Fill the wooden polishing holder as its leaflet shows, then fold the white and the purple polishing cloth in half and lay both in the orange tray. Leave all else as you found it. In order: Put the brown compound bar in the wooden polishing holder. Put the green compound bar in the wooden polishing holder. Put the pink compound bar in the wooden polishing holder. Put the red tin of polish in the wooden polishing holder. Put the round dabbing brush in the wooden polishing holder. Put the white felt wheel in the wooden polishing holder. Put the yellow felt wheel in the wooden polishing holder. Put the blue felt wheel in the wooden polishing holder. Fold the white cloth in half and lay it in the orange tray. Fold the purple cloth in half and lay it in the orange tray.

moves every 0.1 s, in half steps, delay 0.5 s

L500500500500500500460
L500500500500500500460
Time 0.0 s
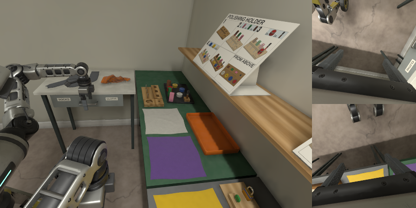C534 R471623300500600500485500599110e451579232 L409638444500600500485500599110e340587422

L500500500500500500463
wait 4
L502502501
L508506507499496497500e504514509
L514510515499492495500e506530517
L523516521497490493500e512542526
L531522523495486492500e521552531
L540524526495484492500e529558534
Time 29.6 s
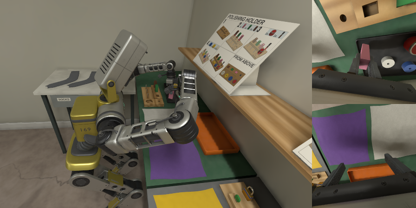C534 R541623408500600500478500598110e526579339 L541646512516599494535500594022e467615534

L468488507500538500500
L468488507500538500500
L470490508500538500500
L470492508500538500500
L473492507500538500500
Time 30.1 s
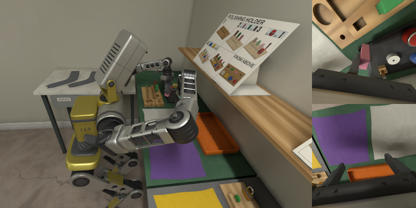C534 R541623409500600500478500598110e526579339 L533643513513598489565500576022e461615536

L476492504500538500500
L479494504502538501500
L482496503502536501500
L484498504500534500500
L478508506499520502500
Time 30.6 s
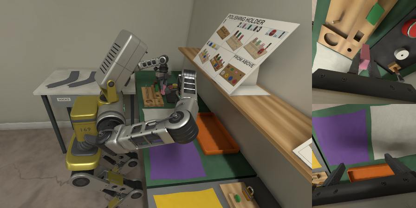C534 R541623409500600500478500598110e526579339 L525640515509598485588499548022e455615537

L473516507
L480522507500500500500
L492522502
L500514500
L500506500500500500500
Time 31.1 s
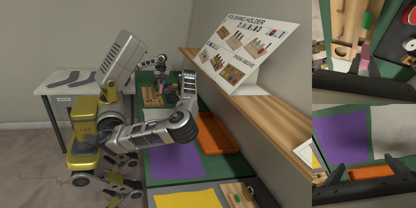C534 R541623408500600500478500598110e526579339 L519640516503599483599500516022e453615538

hold
hold
L500504500
L500508500
L500512500
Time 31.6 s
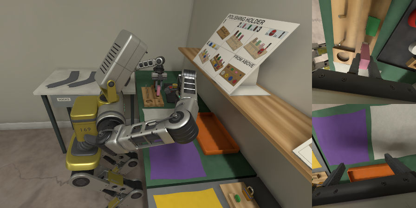C534 R541623409500600500478500598110e526579339 L516644517503598483599500515022e448617539

L500514500
L500518500
L500520500
L500520500
L500518500
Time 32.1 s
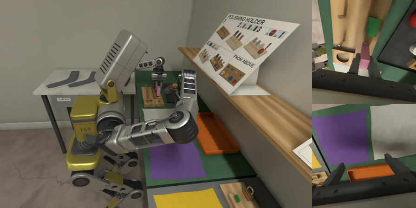C534 R541623409500600500478500598110e526579339 L516646517503598483599500515022e448617539

L500510500
hold
L500500500
hold
L500500500500500500510
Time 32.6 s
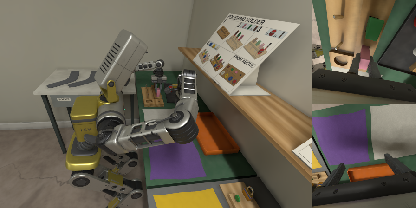C534 R541623409500600500478500598110e526579339 L516651517503598483599500515022e446618539

hold
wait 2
L500498500
L500480500
Re500500500 L502458501e510486499
L506446506500496500500
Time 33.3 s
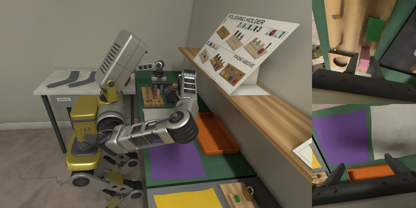C534 R541623408500600500478500598110e526579339 L516652517503598483599500515032e446618539

L512448514500490500507
L520472526500478500500
L526496534500468500505
L529510541500464500500
L531514542500464500505
L531514542500464500500
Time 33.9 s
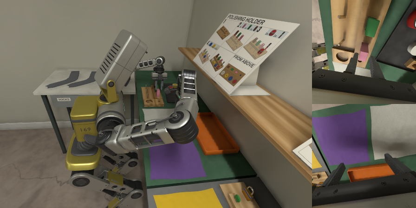C534 R541623408500600500478500598110e526579339 L517643518503598483598500518032e448616539

L531514542500464500506
L531514542501464498500
L531514542503464499505
L533512543502464501500
L533512543500464500506
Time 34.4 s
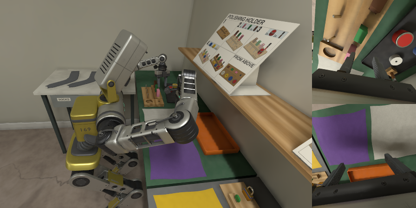C534 R541623409500600500478500598110e526579339 L524643528508598484589500546049e452615538

L531514542501464498500
L529514541501464498504
L529512541500464500500e524494491
L527510537500468500500e526490492
L520506528501476498500
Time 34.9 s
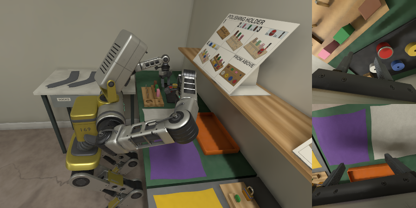C534 R541623408500600500478500598110e526579339 L532646540512599488568500573066e458616537

L514506520501484498500
L508504510502492501500
L503500502502498501503
hold
hold
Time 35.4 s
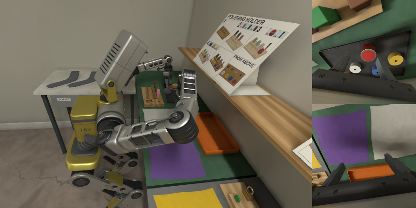C534 R541622409500600500478500598110e526579339 L540649551516598493541500591070e464615535

hold
hold
L504522500498500499500
L509542501
L509548501
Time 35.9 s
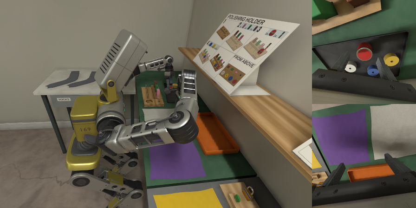C534 R541623409500600500478500598110e526579339 L541650553516599494536500593073e466615534

L507542497
L504526498
hold
hold
L500498500500500500469
hold
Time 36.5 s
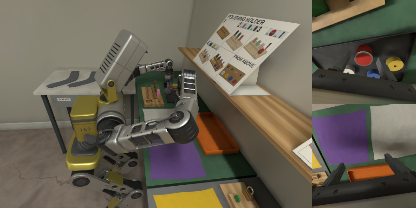C534 R541623409500600500478500598110e526579339 L543658553516598493536500593073e467618534

hold
hold
hold
hold
L499480497500500500490
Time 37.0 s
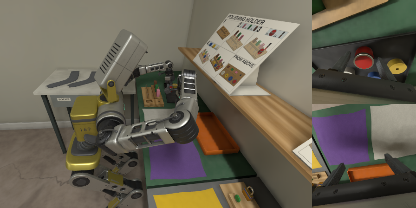C534 R541623408500600500478500598110e526579339 L543660552516598493536500593055e467619534

L500460488
L498460457500506500500
L497472424500514500500
L494484405500518500500
L492488397499518502500e491498504
L487490394497520501500e493498500
L478490396498520499500e490498501
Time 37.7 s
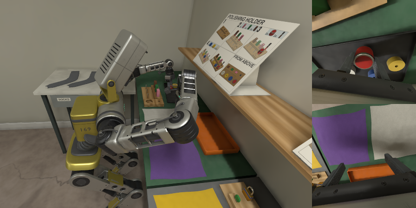C534 R541623409500600500478500598110e526579339 L543656551516598493536500593049e467618534

L460490404498520499500e480498507
L443488412499522502500
L427488428499522502500
L413490443497522501500
L403490456497520501500
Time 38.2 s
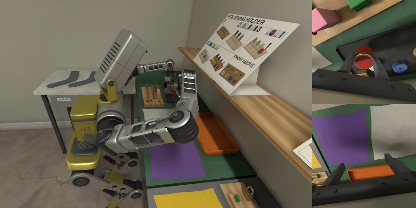C534 R541623409500600500478500598110e527579339 L541651527515598491550500586049e464617535

L399490465499520502500
L404494473499520502500
L414500476499520502500
L439512482
L464522490
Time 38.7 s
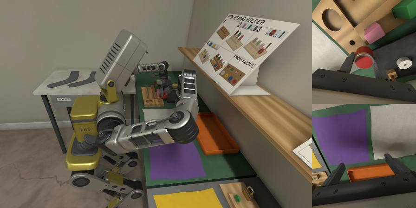C534 R541623408500600500478500598110e526579339 L525648505514598488566500575049e454617538

L484526495
L494524499500502500500
hold
L500504500
hold
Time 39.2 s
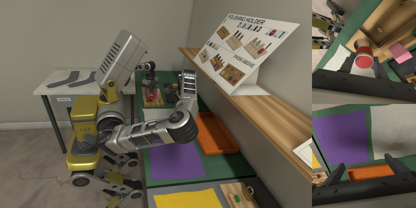C534 R541623408500600500478500598110e526579339 L502648497511598486577500563049e436616539

L500500500
hold
L502504501498500499500
L502510501497500498500
L501514503
L499514502
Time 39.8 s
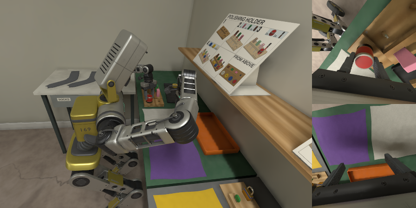C534 R541623409500600500478500598110e526579339 L500653496511598486578500563049e433617539

L500520500
L500522500
L500514500
hold
hold
L500502500500500500510
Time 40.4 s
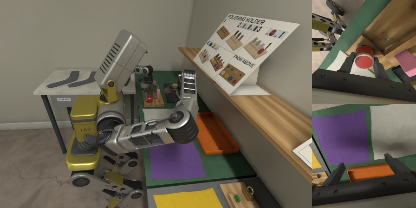C534 R541623409500600500478500598110e526579339 L500656497512598485578500563049e431617538

hold
hold
hold
L500488500
L500466500
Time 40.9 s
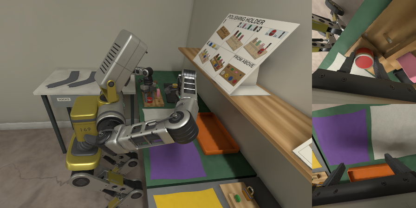C534 R541623408500600500478500598110e526579339 L500659497512598485578500563049e431617538

L514450504498496499500
L538446511496492495500
L564456522492486490496
L591470531490480485500
Re500500500 L605480535487478483497e547498500
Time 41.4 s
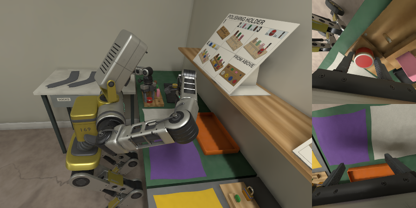C534 R541623409500600500478500598110e526579339 L500657497512598485578500563059e431617538

L609484535487478483500
L610484538488476481500
L608484537488476481500
L607484539488476481495
L609484540488476481500
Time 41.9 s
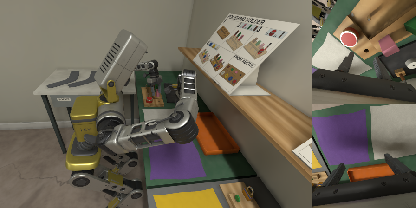C534 R541623409500600500478500598110e526579339 L516646502522596481570498572052e440617539

L607484539488476481497e557498487
L604482537490478482500e556498485
L588484532491480483500e550500486
L566492523493486489500e538502488
L538494514495492492500e523500493
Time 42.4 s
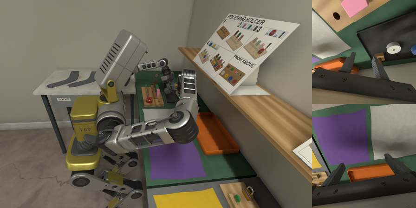C534 R541623408500600500478500598110e526579339 L545641513542588476552498585047e454618538

Le508500495
L503498502501498498500
hold
hold
L512514496
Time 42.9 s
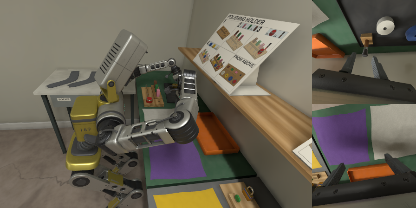C534 R541623408500600500478500598110e526579339 L568637521556579477537501593044e468618534

L522526490503500499500
L529538487
L528542489500500500500
L525538489
L519530492
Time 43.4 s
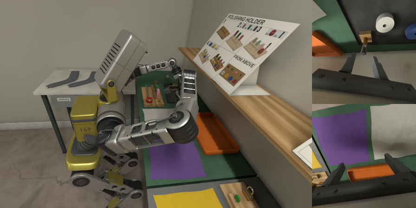C534 R541623408500600500478500598110e526579339 L569637521558579477536500593044e469618533

L512516496
L503506499
hold
L500500500500500500469
L500500500
